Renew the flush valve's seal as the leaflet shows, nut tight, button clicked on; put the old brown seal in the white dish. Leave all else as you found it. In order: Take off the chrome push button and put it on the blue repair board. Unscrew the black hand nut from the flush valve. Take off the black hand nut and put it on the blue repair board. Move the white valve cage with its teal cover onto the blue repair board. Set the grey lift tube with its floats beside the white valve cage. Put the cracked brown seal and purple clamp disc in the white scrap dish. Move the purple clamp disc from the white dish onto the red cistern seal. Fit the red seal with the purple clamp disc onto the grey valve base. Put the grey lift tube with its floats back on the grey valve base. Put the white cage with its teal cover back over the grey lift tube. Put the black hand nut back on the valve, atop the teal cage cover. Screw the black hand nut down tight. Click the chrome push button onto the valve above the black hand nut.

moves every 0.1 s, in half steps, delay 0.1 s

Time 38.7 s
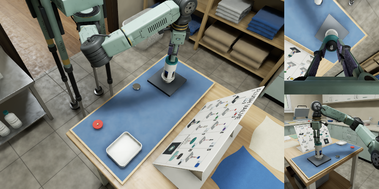C552 R541644428500600500504500600031e463617397

R500500500500508500500
R500500500500546500500
R500500500500588500500
R500500500500610500500
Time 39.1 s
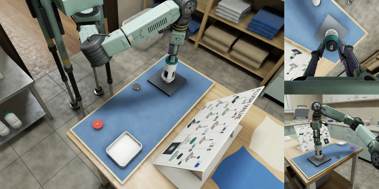C552 R541644428500600500526500597041e462615397

R500500500500614500500
R500498500500616500500
R500498500500616500500
R500500500500614500500e490480508
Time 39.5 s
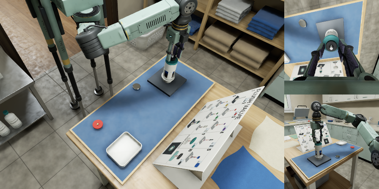C552 R541644428500600500589500546041e458607400

R500500500500614500500e498500500
R500500500500614498500e498502500
R500500500500616498500e498500500
R500500500500614500500e498496502
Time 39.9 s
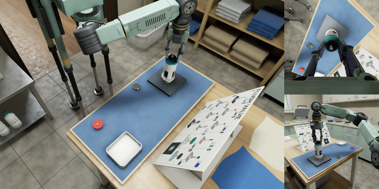C552 R541644428500600500594500466041e458606400

R500500500502614500500e502502498
R500500500500616500500e500502500
R500500500500616500500e500504498
R500500500500614500500e502504498
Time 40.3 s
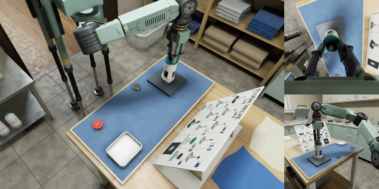C552 R541644428500600500537500407041e458606400

R500500500500614500500e498498500
R500500500500614500500e498498502
R500500500500614500500e498496502
R500500500500614500500e500504498
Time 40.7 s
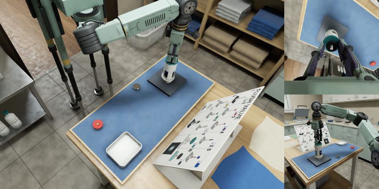C552 R541644428500600500457500410041e458606400

R500500500500616500500e500500500
R500500500500614500500e500504498
R500500500500616500500e498496502
R500500500500614500500e498498502
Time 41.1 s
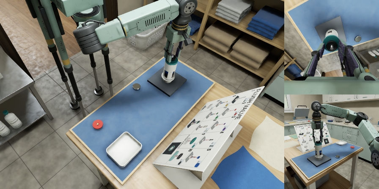C552 R541644428500600500404500471041e458606400

R500500500500614500500e500502500
R500500500500616500500e500498500
R500500500500608500500
R500500500500568500500
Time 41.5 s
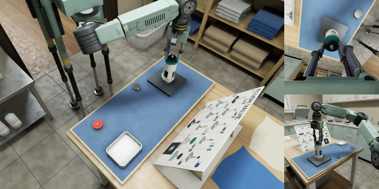C552 R541644428500600500414500551041e457604401

R500500500500528500500
hold
hold
R500498500500498500460
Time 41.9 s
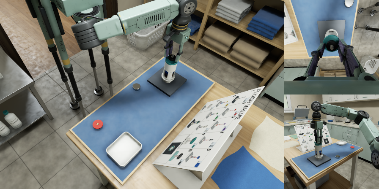C552 R541644428500600500426500568041e457603402

R500498500500490500460
R500500500500452500460
R500500500500412500500e516538483
R500502500500392500500
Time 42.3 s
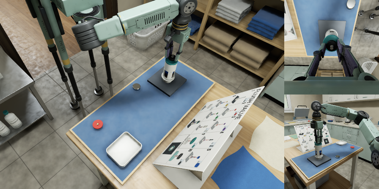C552 R541644428500600500413500549032e458607400

R500502500500388500500
R500502500500386500500
R500502500500386500500
R500502500500384500500e507516495
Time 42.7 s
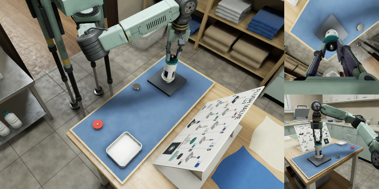C552 R541644428500600500405500470031e462614397

R500502500500384500500e502506498
R500502500500386500500e498496502
R500502500500386500500e500502500
R500502500500386500500e498498500
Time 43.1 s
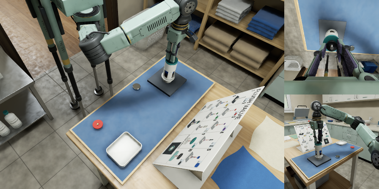C552 R541643428500600500458500409031e462615397

R500502498500384500500e502504498
R500502498500384500500e498498500
R500502498500386500500e502502500
R500502498500388500500e498496502
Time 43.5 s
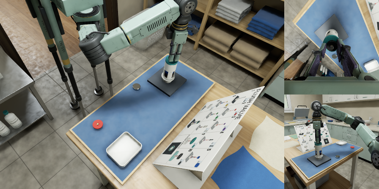C552 R541643428500600500540500408031e462615397

R502502498500386500500e502502500
R502502498500386500500e500498500
R502502498500386500500e502500500
R502502500500384500500e500496502
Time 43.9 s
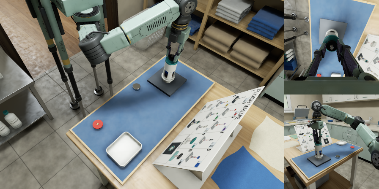C552 R541643428500600500594500466031e462615397

R502502500500384500500e502502500
R502502500500386500500e500500500
R502502500500384500500e502504498
R502500500500384500500e500498500
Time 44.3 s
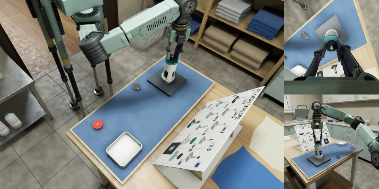C552 R541643428500600500583500556031e462615397

R502500500500384500500e500502500
R502498500500384500500e498496502
R502494500500392500500
R500494500500432500500
